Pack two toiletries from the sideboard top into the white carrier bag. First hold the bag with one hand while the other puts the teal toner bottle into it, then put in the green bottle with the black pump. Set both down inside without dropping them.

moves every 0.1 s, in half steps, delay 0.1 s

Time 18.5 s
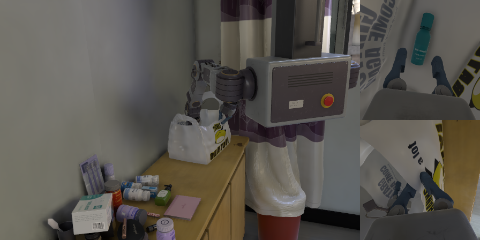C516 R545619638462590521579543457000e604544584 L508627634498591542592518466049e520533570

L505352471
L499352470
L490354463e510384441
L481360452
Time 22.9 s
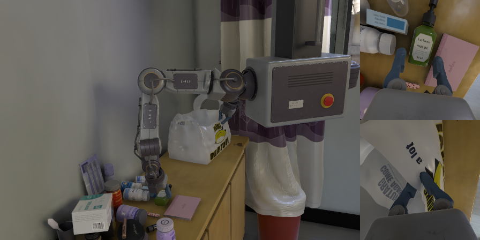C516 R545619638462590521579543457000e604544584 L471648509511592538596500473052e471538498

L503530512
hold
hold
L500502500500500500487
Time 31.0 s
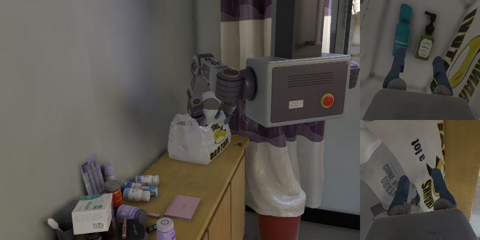C516 R545614638462590521579543457046e604538584 L516624630512592537594502466053e520526568

R532428481500500500510e537404504 L467348491503494510507
R544412474 L472348483503492512500
R549404469500498500510 L478348476503492514506
R551404469 L488350463503490514500
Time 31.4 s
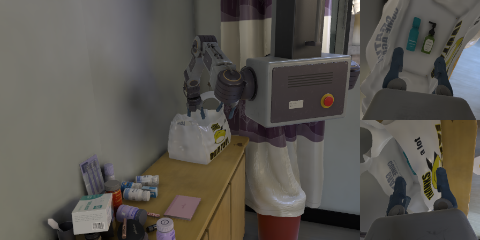C516 R550603635462590521579544457061e610522584 L511601628506592540595507469062e523508560

R549406471498500500507 L501356452503488514506
R544416474 L511370443501488514500
R538430478 L514386442501488514500e560424418
R529448483 L513412452501490510500e554446432
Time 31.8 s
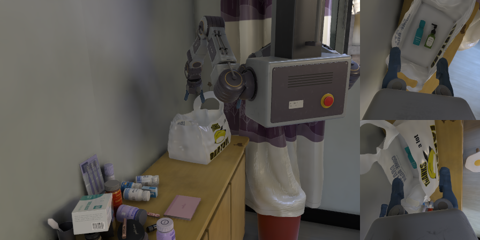C516 R557589631462590521579544457071e617508580 L511578621497591542596515475071e530493547

R521462490 L510436463501492508500
R513476493 L506462477
hold
hold
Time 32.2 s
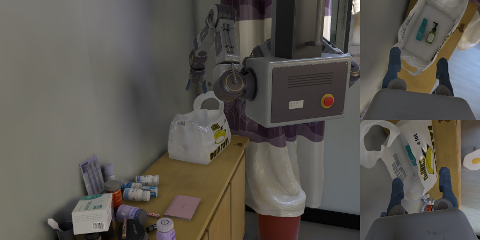C516 R561583629462590521579544457071e620504578 L513569615492590542596519479071e535488540

hold
hold
hold
hold
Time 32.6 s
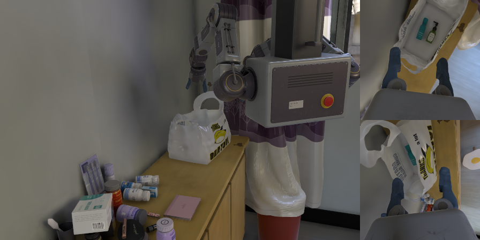C516 R561583629462590521579543457071e620504578 L513568615491590542596519479071e536488540

hold
hold
hold
hold
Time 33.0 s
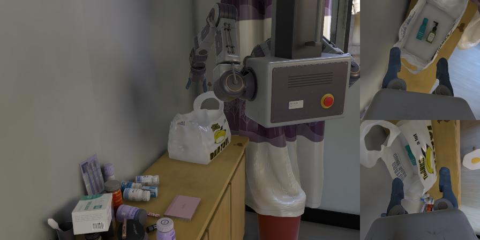C516 R561583629462590521579543457071e620504578 L513568615491590542596519479071e536488540

hold
hold
hold
hold
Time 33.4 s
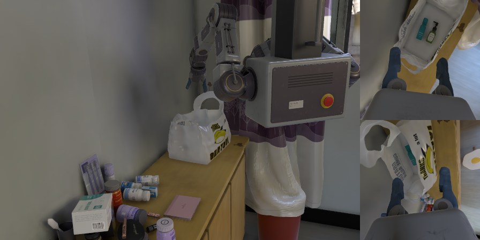C516 R561583629462590521579543457071e620504578 L513568615491590542596519479071e536488540

done
